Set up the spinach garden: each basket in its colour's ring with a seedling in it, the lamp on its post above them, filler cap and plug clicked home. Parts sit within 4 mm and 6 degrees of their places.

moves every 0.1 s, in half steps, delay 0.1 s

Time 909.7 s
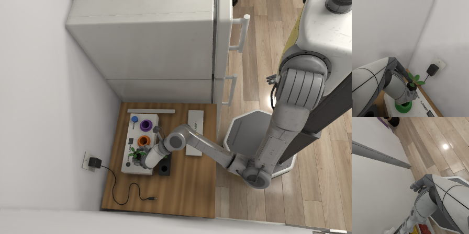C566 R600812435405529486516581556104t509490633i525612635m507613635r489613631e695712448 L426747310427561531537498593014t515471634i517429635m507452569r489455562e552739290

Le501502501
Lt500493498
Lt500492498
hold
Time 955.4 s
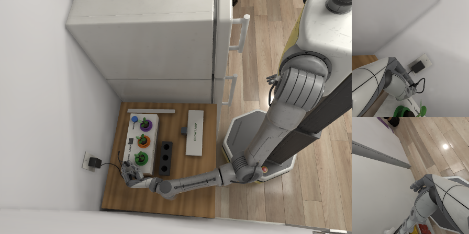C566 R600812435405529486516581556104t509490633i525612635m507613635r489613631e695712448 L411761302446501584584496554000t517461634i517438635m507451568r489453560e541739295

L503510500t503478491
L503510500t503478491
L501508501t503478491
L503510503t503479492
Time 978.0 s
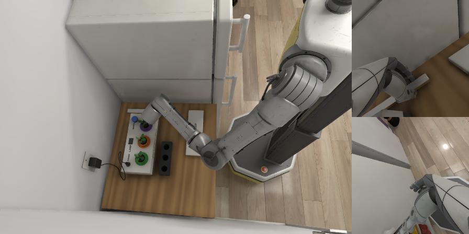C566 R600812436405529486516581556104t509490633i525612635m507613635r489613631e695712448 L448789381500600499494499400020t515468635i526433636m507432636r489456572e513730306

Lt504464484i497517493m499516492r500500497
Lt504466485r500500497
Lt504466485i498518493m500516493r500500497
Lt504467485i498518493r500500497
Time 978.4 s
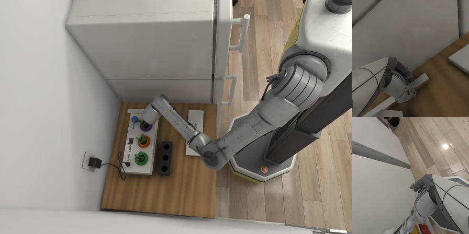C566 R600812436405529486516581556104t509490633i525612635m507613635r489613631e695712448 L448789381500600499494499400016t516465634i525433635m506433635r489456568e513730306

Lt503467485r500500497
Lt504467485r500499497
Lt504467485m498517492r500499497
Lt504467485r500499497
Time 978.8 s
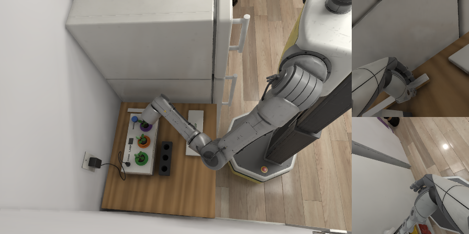C566 R600812436405529486516581556104t509490633i525612635m507613635r489613631e695712448 L448789381500600499494499400016t516465634i526433635m508433635r489456564e513730306

L503500500t504467485
Lt504467485r500499498
Lt504467485r500498499
Lt504467485
Lt504467485
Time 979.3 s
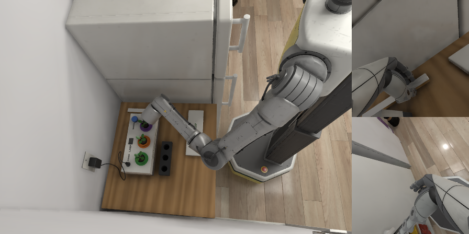C566 R600812436405529486516581556104t509490633i525612635m507613635r489613631e695712448 L448789381500600500494500400016t516465634i526433635m507433635r489453560e513730306

L503488500t504467485
L501468499t504467485
L500444497503500500500t504467485
L498426496507498501500t504467485e499490483
L495418490517492502500t504467485
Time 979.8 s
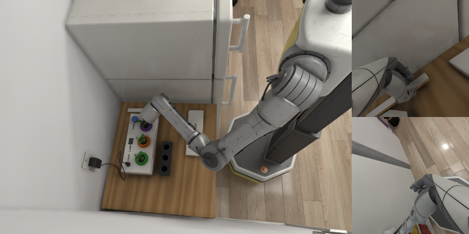C566 R600812436405529486516581556104t509490633i525612635m507613635r489613631e695712448 L448783381500600500494500400016t516465634i526433635m507433635r489453560e513728304

L492420482533486503500t504467485
L489426474543482504500t504467485
L487430467547480505500t504467485
L486434465547478505500t504467485
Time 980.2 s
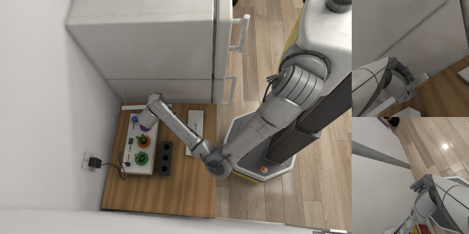C566 R600812436405529486516581556104t509490633i525612635m507613635r489613631e695712448 L446767379497598520502520402016t516465634i526433635m507433635r489453560e518728297

L483436465545476503500t504467485
L483440468547476502500t504467485
L483442468547476502500t504467485
L483446468545474501500t504467485
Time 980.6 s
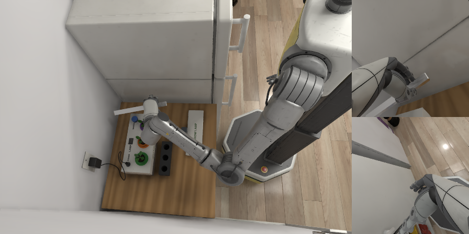C566 R600812435405529486516581556104t509490633i525612635m507613635r489613631e695712448 L442753373489586549516550415016t516465634i526433635m507433635r489453560e528732292

L481448467544474499500t504467485
L483450468544474499500t504467485
L483452468545472498500t504467485
L483452468545472498500t504467485
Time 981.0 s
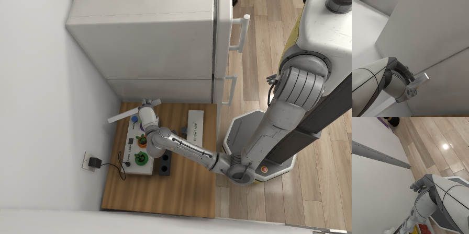C566 R600812435405529486516581556104t509490633i525612635m507613635r489613631e695712448 L438741367478567571530574439016t516465634i526433635m507433635r489453560e537737294

L484454470544472496500t504467485
L483454471541472497500t504467485
L483456471541470497500t504467485
L485456472542470495500t504467485
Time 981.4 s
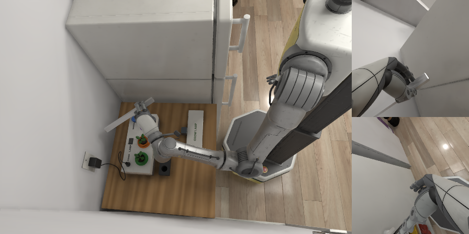C566 R600812435405529486516581556104t509490633i525612635m507613635r489613631e695712448 L434731361464544582541587471016t516465634i526433635m507433635r489453560e545742301

L485458472542470495500t504467485
L485460475541470494500t504467485e528520550
L485460475541470494500t504467485e526514531
L485462475541470491500t504467485e522508517
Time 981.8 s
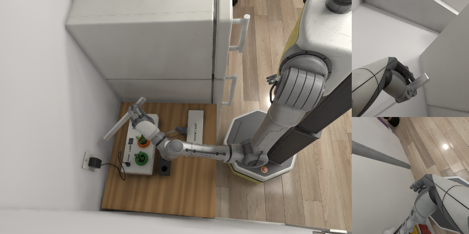C566 R600812435405529486516581556104t509490633i525612635m507613635r489613631e695712448 L429721355447521582547588507016t516465634i526433635m507433635r489453560e551747311

L485462475541470491500t504467485e519504512
L483464477539468490500t504467485e516504515
L483466477539468490500t504467485e509504508
L482466478536468490500t504467485
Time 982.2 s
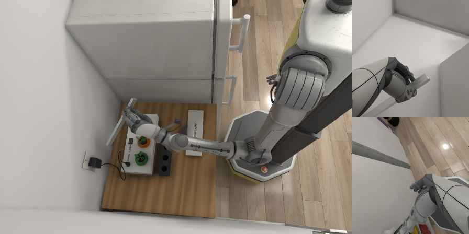C566 R600812435405529486516581556104t509490633i525612635m507613635r489613631e695712448 L425713349431503572547578542016t516465634i526433635m507433635r489453560e555748314

L483468480538468488500t504467485
L483470480538468488500t504467485
L482476478536466487500t504467485
L482480481535466486500t504467485
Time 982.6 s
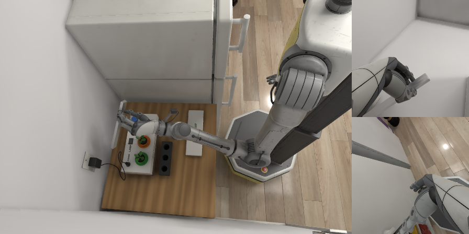C566 R600812435405529486516581556104t509490633i525612635m507613635r489613631e695712448 L421706343416492554540558571016t516465634i526433635m507433635r489453560e554747311

L482484484536468484500t504467485e468500533
L482492484535468483500t504467485e460496523
L482502481535466483500t504467485e454494521
L484518482532468483500t504467485e459494527
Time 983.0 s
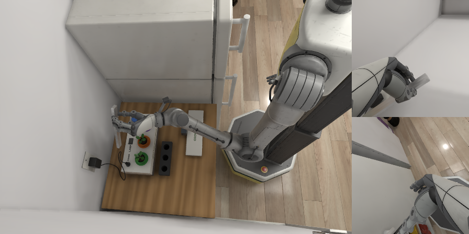C566 R600812436405529486516581556104t509490633i525612635m507613635r489613631e695712448 L416704337405491531526534591016t516465634i526433635m507433635r489453560e548747317

L485532487528472485500t504467485e466494529
L491540492521478486500t504467485e474496520
L496538496514486491500t504467485e482496499
L500526497508492494500t504467485e487494491
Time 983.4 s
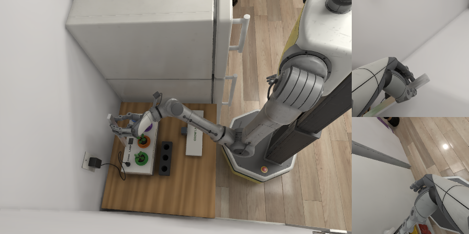C566 R600812436405529486516581556104t509490633i525612635m507613635r489613631e695712448 L413710334401498510510512599016t516465634i526433635m507433635r489453560e541746322

L501514499t504467485e494496495
L501506499501498499500t504467485e497500500
Lt504467485
Lt504467486
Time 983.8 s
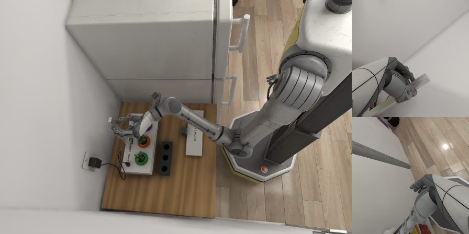C566 R600812435405529486516581556104t509490633i525612635m507613635r489613631e695712448 L413715333400500506506508599016t516465634i526433635m507433635r489453560e539746321

Lt504467486
Lt504467485
L503498500503500500500t504467485
L503496500510498498500t504467485
L503496500514498496500t504467485
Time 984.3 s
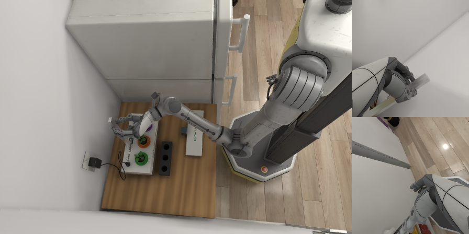C566 R600812436405529486516581556104t509490633i525612635m507613635r489613631e695712448 L413715333400500506506507600016t516465634i526433635m507433635r489453560e539746321

L501496501513498498500t504467485
Lt504467485
Lt504467486
Lt504467486
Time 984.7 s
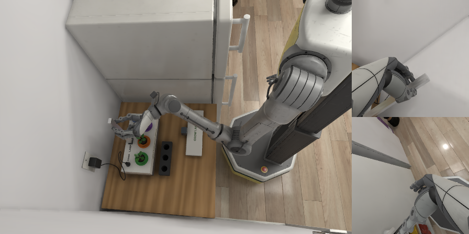C566 R600812436405529486516581556104t509490633i525612635m507613635r489613631e695712448 L413714333400501504504499600016t516465634i526433635m507433635r489453560e538746323

Lt504467485
Lt504467485
L501500499t504467485
L503504497503502500500t504467486
L501508496t504467486
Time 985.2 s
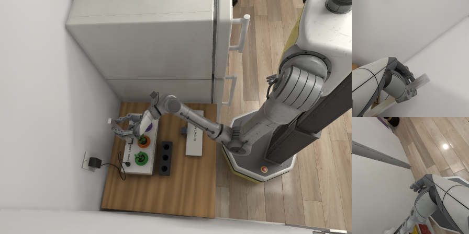C566 R600812436405529486516581556104t509490633i525612635m507613635r489613631e695712448 L413715333400501504504499600016t516465634i526433635m507433635r489453560e539746323

L503508497t504467485
L501510499t504467485
L503510500t504467485
L501510501t504467486
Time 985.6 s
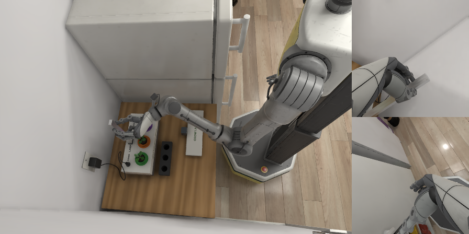C566 R600812436405529486516581556104t509490633i525612635m507613635r489613631e695712448 L413717333400501505505498600016t516465634i526433635m507433635r489453560e539746323

L503508500t504467486
L501506499t504467486
Lt504467485
Lt504467485
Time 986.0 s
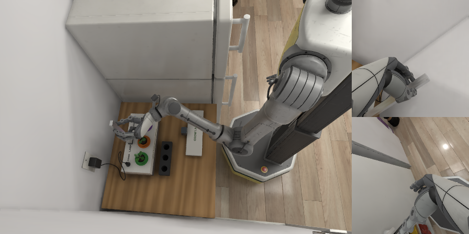C566 R600812436405529486516581556104t509490633i525612635m507613635r489613631e695712448 L413719333400501505505498600016t516465634i526433635m507433635r489453560e540746323

Lt504467485
Lt504467486
L503500500t504467486
L501506501t504467486
L501514501t504467485
L501520501t504467485e504498493
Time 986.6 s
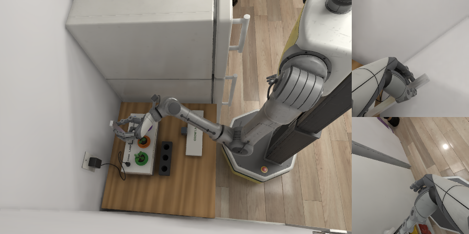C566 R600812436405529486516581556104t509490633i525612635m507613635r489613631e695712448 L413720333400501505505498600016t516465634i526433635m507433635r489453560e540746323

L503526500t504467486e501498484
L501526499t504467486e499498480
L500526500t504467485e498498482
L500522500t504467485
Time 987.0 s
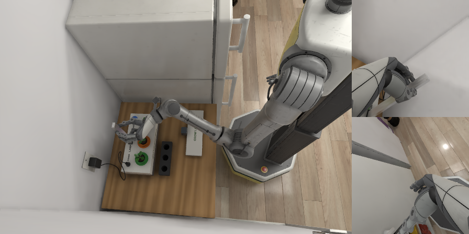C566 R600812436405529486516581556104t509490633i525612635m507613635r489613631e695712448 L413725333400501505505498600016t516465634i526433635m507433635r489453560e541746321

L500518500t504467486
L501514501t504467486
L501508501t503473490i497515495m499514494
Lt501489497i499506498m500506498
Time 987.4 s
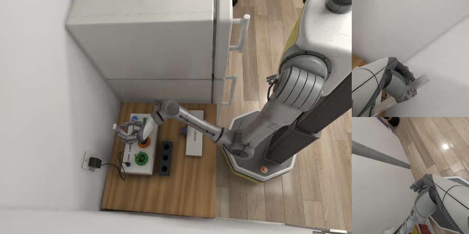C566 R600812436405529486516581556104t509490633i525612635m507613635r489613631e695712448 L413729333400501505505498600016t516465634i526433635m507433635r489453560e541746320

Lt500500499i500499500m500499500
L501502499t500500499
Lt500500499i500499500
Lm500499500
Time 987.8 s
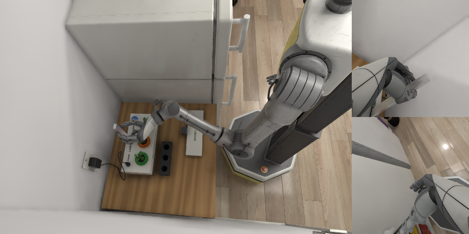C566 R600812436405529486516581556104t509490633i525612635m507613635r489613631e695712448 L413730333400501505505498600020t516467633i526431635m507431635r489453560e541746320

Lt500502500i500498500m500498500
Lt499506501i500493500m500493500r500501503
Lt498510501i500491500m500491500r500502506
Lr500503507
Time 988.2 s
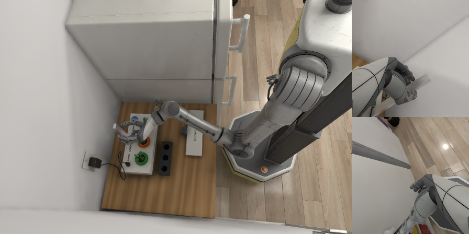C566 R600812436405529486516581556104t509490633i525612635m507613635r489613631e695712448 L413730333400501505505498600029t515471634i526427635m507426635r489454562e541746320

Lt499504500r500502506
Lr500501504
Lr500500503
hold
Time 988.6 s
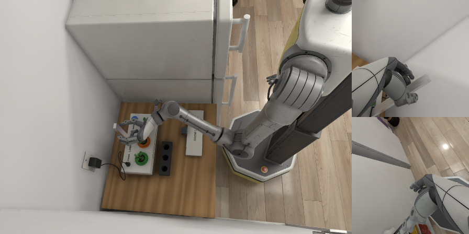C566 R600812436405529486516581556104t509490633i525612635m507613635r489613631e695712448 L413730333400501505505498600040t514477634i526422636m507421635r489457570e541746320

hold
hold
hold
hold
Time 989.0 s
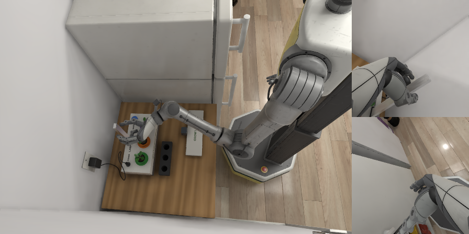C566 R600812436405529486516581556104t509490633i525612635m507613635r489613631e695712448 L413730333400501505505498600040t514477634i526422636m507421635r489456571e541746320

hold
hold
hold
hold
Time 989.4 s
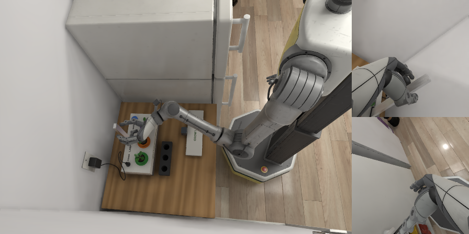C566 R600812436405529486516581556104t509490633i525612635m507613635r489613631e695712448 L413730333400501505505498600040t514477634i526422636m507421635r489456571e541746320

hold
L523498499
L545498498497500500500t500501500i499498500m499499500
L568500497493504502500t499505500i499495500m499495500
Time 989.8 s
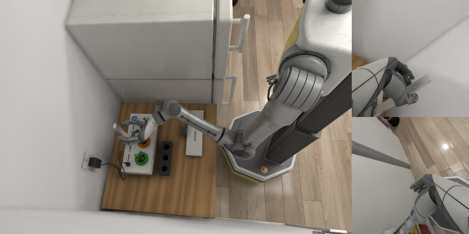C566 R600812436405529486516581556104t509490633i525612635m507613635r489613631e695712448 L415730333400501505505499600040t514477634i526422636m507421635r489456571e542746320

L579502499483508504500t499507500i500493500m500493500
L581510506471512506500
L573514515459516509500
L565518518455520511500
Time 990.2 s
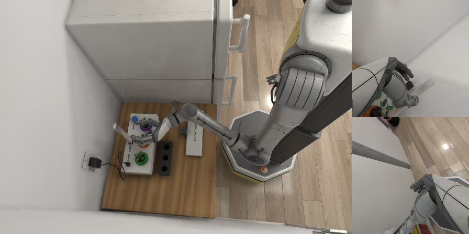C566 R600812435405529486516581556104t509490633i525612635m507613635r489613631e695712448 L431731334401501511511514598053t513484634i526415636m507414635r489456571e557748313

L559518518454520509500
L556520521452518508500e544482440
L555520523454516507500e535480443
L551520522454516507500
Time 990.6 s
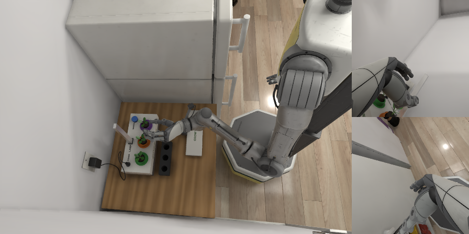C566 R600812435405529486516581556104t509490633i525612635m507613635r489613631e695712448 L443735339403501524522547586054t513484634i526414636m507414635r489456571e569746301

L548518522454518507500
L548518522452518508500
L546520520454516507500
L543520521454514507500
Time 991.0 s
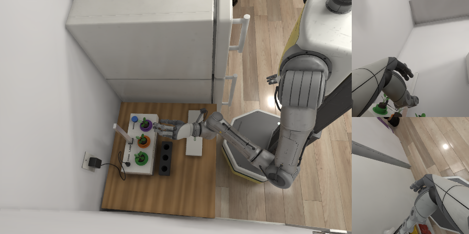C566 R600812435405529486516581556104t509490633i525612635m507613635r489613631e695712448 L454739344406507534528573562054t513484634i526414636m507414635r489456571e575741290

L542518522454514507500
L542520522452516505500
L542520522452516505500e505468450
L541520521452514505500e503468455
